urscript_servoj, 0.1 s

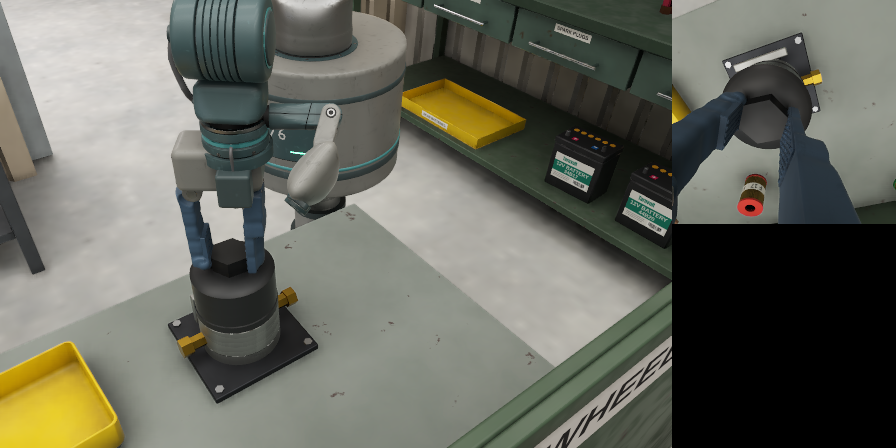R joints -16 38 97 -1 44 -6, 588 162 139, 1 -1 -100, -38 92 -1, 38. Torso joints 258. Base. Camera 998 423 567, -73 -28 -62, -36 93 1
servoj([-0.2855, 0.6717, 1.6875, -0.0111, 0.7734, -0.0989])
rq_move(147)
set_torso([0.258])
set_base([0.000, 0.000, 0.0000])

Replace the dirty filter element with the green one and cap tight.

servoj([-0.2770, 0.6638, 1.7011, -0.0030, 0.7851, -0.5681])
rq_move(174)
set_base([0.000, 0.000, -0.0001])
